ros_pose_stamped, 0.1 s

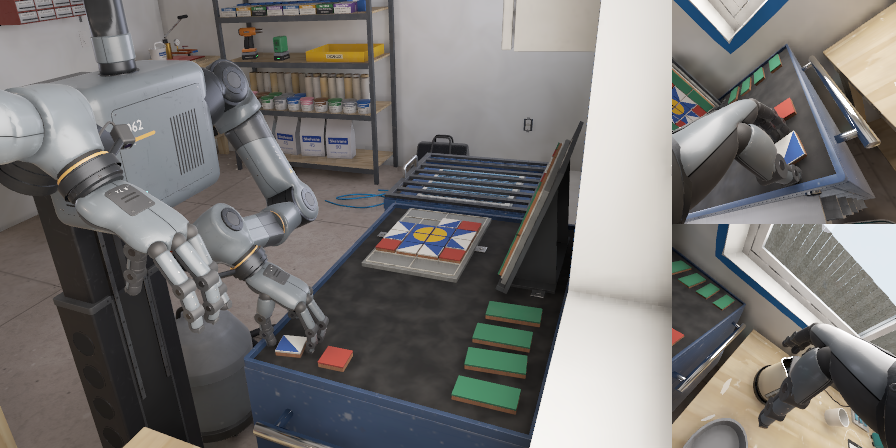R 418 -332 272, 0 0 -100, 100 0 0, 96, tips 17 -13 122, 29 106 123, 6 107 125, -18 107 121. L 382 -67 17, 2 0 -100, -98 -22 -2, 55, tips 17 -11 124, 27 -82 125, 6 -82 125, -13 -41 67. Base. Camera 844 -728 597, -43 80 -42, 89 45 -7
right_pose: {position: {x: 0.4180, y: -0.3321, z: 0.2717}, orientation: {x: -0.706, y: -0.708, z: 0.002, w: 0.001}}
right_gripper: {position: 0.0960}
right_thumb: {thumb_x: 0.0169, thumb_y: -0.0127, thumb_z: 0.1219}
right_index: {index_x: 0.0291, index_y: 0.1060, index_z: 0.1235}
right_middle: {middle_x: 0.0056, middle_y: 0.1070, middle_z: 0.1246}
right_ring: {ring_x: -0.0180, ring_y: 0.1068, ring_z: 0.1211}
left_pose: {position: {x: 0.3819, y: -0.0671, z: 0.0171}, orientation: {x: -0.779, y: 0.626, z: -0.005, w: 0.007}}
left_gripper: {position: 0.0548}
left_thumb: {thumb_x: 0.0166, thumb_y: -0.0106, thumb_z: 0.1242}
left_index: {index_x: 0.0267, index_y: -0.0817, index_z: 0.1250}
left_middle: {middle_x: 0.0056, middle_y: -0.0821, middle_z: 0.1249}
left_ring: {ring_x: -0.0131, ring_y: -0.0405, ring_z: 0.0667}
base: {forward: 0.0000, left: 0.0000, turn_left: 0.000}

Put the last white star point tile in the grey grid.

right_pose: {position: {x: 0.4180, y: -0.3322, z: 0.2716}, orientation: {x: -0.706, y: -0.708, z: 0.002, w: 0.001}}
right_thumb: {thumb_x: 0.0168, thumb_y: -0.0127, thumb_z: 0.1219}
left_pose: {position: {x: 0.3820, y: -0.0675, z: 0.0172}, orientation: {x: -0.780, y: 0.626, z: -0.006, w: 0.007}}
left_gripper: {position: 0.0521}
left_thumb: {thumb_x: 0.0165, thumb_y: -0.0109, thumb_z: 0.1242}
left_index: {index_x: 0.0267, index_y: -0.0787, index_z: 0.1250}
left_middle: {middle_x: 0.0056, middle_y: -0.0791, middle_z: 0.1249}
left_ring: {ring_x: -0.0132, ring_y: -0.0405, ring_z: 0.0668}
